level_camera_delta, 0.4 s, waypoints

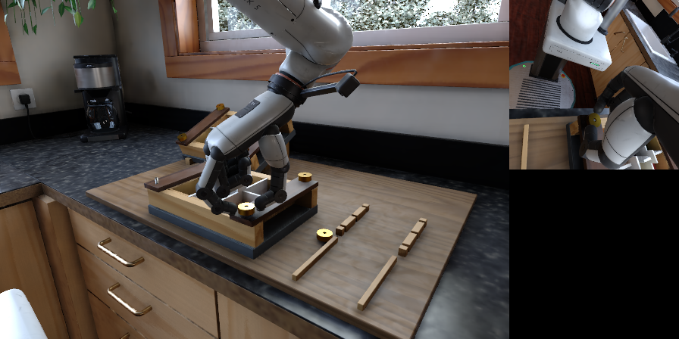R -22 246 498, 0 100 0, -95 0 -30, 14, tips 25 42 154, 25 92 156, 9 62 89, -14 59 80, -31 60 73. Base. Camera 334, -1 33 94, 100 3 0

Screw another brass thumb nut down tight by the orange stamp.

R498501499499411500499t499500500i500500500m500499514r500497508l501496508 B500500500
